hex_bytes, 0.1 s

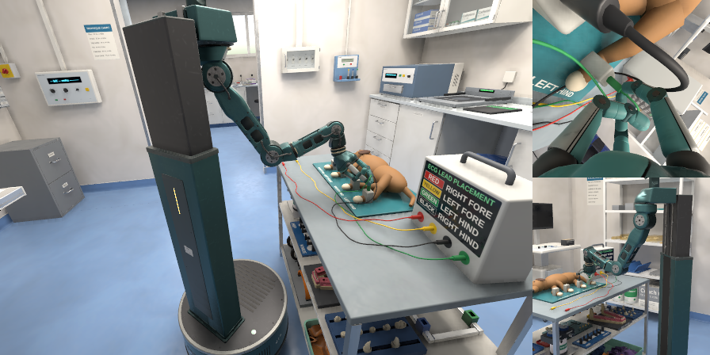R 368 425 839, 61 55 -57, 40 -84 -37, 17, tips 0 29 105, 9 5 153, -9 5 152. Base. Camera 518, -2 42 91, 100 5 0

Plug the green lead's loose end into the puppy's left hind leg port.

800800800800800800E5E80080081A92289786B6E28AF887800800800
